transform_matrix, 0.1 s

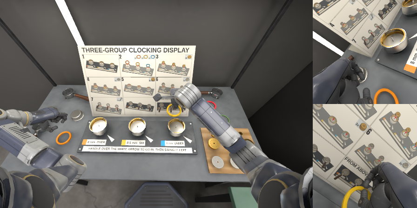R 511 -86 115, 0 -1 -100, 100 4 0, 0, tips 18 35 106, 19 53 108, 6 45 63, -10 43 56, -22 41 51. L 412 472 79, 0 -1 -100, -86 52 0, 10, tips 17 -29 107, 18 -65 108, 6 -43 74, -10 -40 66, -22 -39 59. Base. Head 0 53. Camera 108 1 660, 60 0 -80, 0 -100 0
right matrix: -0.041 0.999 0.005 0.511 0.999 0.041 -0.006 -0.086 -0.006 0.005 -1.000 0.115; gripper: 0.000; thumb: 0.018 0.035 0.106; index: 0.019 0.053 0.108; middle: 0.006 0.045 0.063; ring: -0.010 0.043 0.056; little: -0.022 0.041 0.051
left matrix: -0.516 -0.857 -0.002 0.412 -0.857 0.516 -0.005 0.472 0.005 -0.001 -1.000 0.079; gripper: 0.010; thumb: 0.017 -0.029 0.107; index: 0.018 -0.065 0.108; middle: 0.006 -0.043 0.074; ring: -0.010 -0.040 0.066; little: -0.022 -0.039 0.059
base: 0.000 0.000 0.000
head: 0.000 0.925

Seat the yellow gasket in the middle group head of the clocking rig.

right matrix: -0.075 0.997 0.004 0.496 0.997 0.075 -0.006 -0.034 -0.007 0.004 -1.000 0.114; thumb: 0.018 0.040 0.104; index: 0.020 0.049 0.106; ring: -0.010 0.044 0.056; little: -0.021 0.041 0.051
left matrix: -0.516 -0.857 -0.001 0.412 -0.857 0.516 -0.005 0.472 0.005 -0.001 -1.000 0.078; thumb: 0.018 -0.029 0.107; index: 0.017 -0.065 0.108; ring: -0.010 -0.040 0.065; little: -0.021 -0.039 0.059
